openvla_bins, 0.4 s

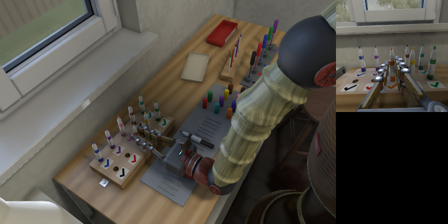R -87 72 830, -83 -39 40, 56 -66 51, 17. Camera 755, -6 -65 -76

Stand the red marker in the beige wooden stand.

131 128 127 124 136 126 47
